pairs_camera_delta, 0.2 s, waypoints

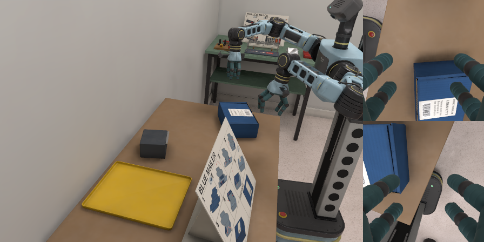R 283 -248 1676, -3 94 33, -7 -33 94, 50, tips 19 -33 131, 19 33 131, -19 34 131, -19 -33 131. L 387 -51 1334, -21 86 47, -98 -15 -15, 65, tips 19 40 131, 19 -41 131, -19 -40 131, -19 40 131. Base. Camera 795, 4 -87 -49

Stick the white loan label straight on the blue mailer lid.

done
